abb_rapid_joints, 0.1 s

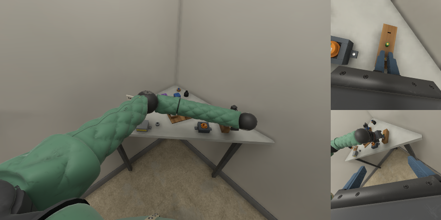R joints -24 32 58 134 -82 87 -6, 419 -552 1107, 65 56 -51, 36 -82 -44, 110. L joints 72 0 -96 90 -146 91 100, 734 -282 914, 61 8 -79, 12 -99 0, 9. Torso joints 761. Base. Camera 141 9 1526, 72 15 -68, 20 -98 -1
T_ROB_R: MoveAbsJ [-24.3,31.9,57.7,133.9,-82.5,87.3,-5.8], vmax, fine, tool0;
T_ROB_R: g_MoveTo 110.0;
T_ROB_L: MoveAbsJ [71.8,-0.2,-95.5,90.2,-146.3,91.5,100.4], vmax, fine, tool0;
T_ROB_L: g_MoveTo 8.7;
Set_torso [761.4];
Set_base [0.0,0.0,0.0];

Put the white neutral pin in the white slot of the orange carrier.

T_ROB_L: MoveAbsJ [72.7,0.0,-94.6,91.2,-145.4,92.6,100.1], vmax, fine, tool0;
T_ROB_L: g_MoveTo 0.0;
